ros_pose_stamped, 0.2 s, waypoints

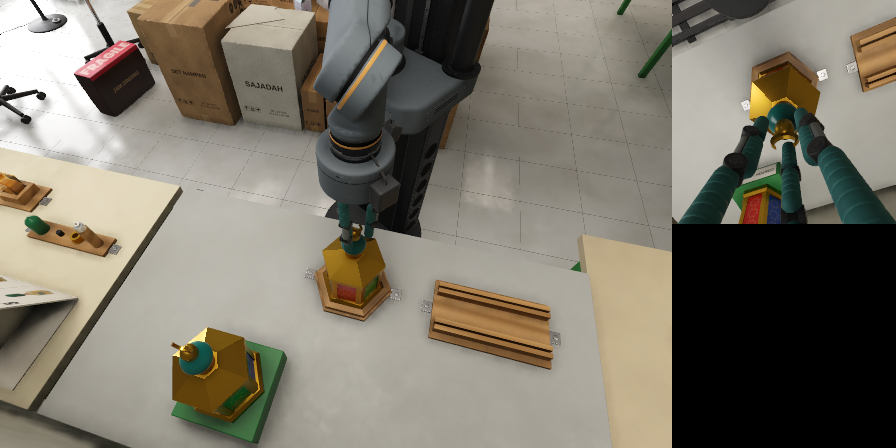R 442 312 214, -1 1 -100, -79 62 1, 35. Base. Camera 681 537 718, -37 -42 -83, -73 69 -2
pose: {position: {x: 0.4418, y: 0.3120, z: 0.2141}, orientation: {x: 0.437, y: -0.899, z: -0.005, w: 0.002}}
gripper: {position: 0.0354}
base: {forward: 0.0000, left: 0.0000, turn_left: 0.000}

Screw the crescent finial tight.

pose: {position: {x: 0.4419, y: 0.3125, z: 0.2140}, orientation: {x: 0.632, y: -0.775, z: -0.007, w: 0.002}}
